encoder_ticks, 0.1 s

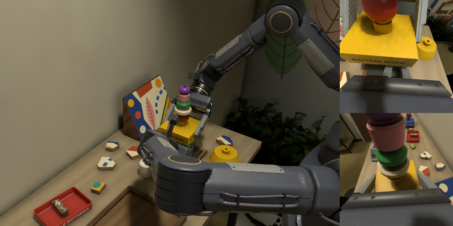R joints -21 57 -33 87 -107 -69 46, 541 -12 920, 3 83 -56, 100 -4 -1, 104. L joints 32 71 48 88 -21 40 -84, 514 14 848, -3 -79 -61, -100 4 0, 19. Torso joints 518. Base. Camera 132 832 1566, 40 -74 -54, -87 -49 4
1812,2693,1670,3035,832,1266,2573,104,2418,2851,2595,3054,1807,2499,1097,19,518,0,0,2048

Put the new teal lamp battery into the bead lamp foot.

1813,2693,1669,3035,832,1266,2573,94,2415,2853,2593,3055,1806,2495,1099,0,518,0,0,2048
